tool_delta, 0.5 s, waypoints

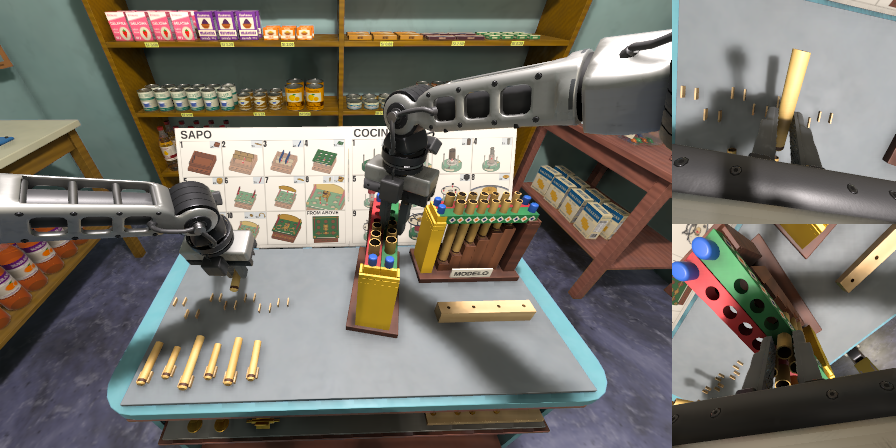R 106 340 419, 0 100 0, 84 0 -54, 21. L -199 438 391, 2 96 29, 100 -1 -3, 15. Base. Head 0 39. Camera 551, 0 63 78, 100 0 0

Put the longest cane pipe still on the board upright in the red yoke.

R501500500500500500498 L460629420496547509496 B500500500
